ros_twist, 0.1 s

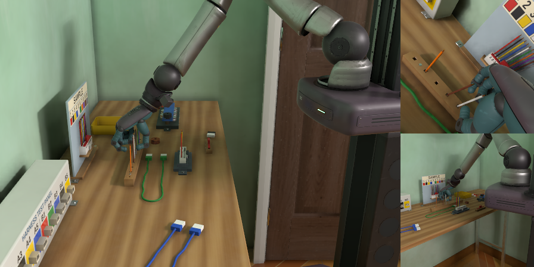R 603 -168 42, 0 0 -100, 100 8 0, 13, tips 17 27 106, 17 67 107, 6 43 74, -10 40 65, -22 39 60. Base. Camera 689 1033 548, -22 -91 -35, -97 23 1

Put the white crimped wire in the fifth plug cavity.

twist: {linear: {x: 0.000, y: 0.000, z: 0.000}, angular: {x: 0.00, y: 0.00, z: 0.00}}
gripper: {position: 0.013}
thumb: {thumb_x: 0.000, thumb_y: 0.000, thumb_z: 0.000}
index: {index_x: 0.000, index_y: 0.000, index_z: 0.000}
middle: {middle_x: 0.000, middle_y: 0.000, middle_z: 0.000}
ring: {ring_x: 0.000, ring_y: 0.000, ring_z: 0.000}
little: {little_x: 0.000, little_y: 0.000, little_z: 0.000}
cmd_vel: {linear: {x: 0.000, y: 0.000}, angular: {z: 0.00}}
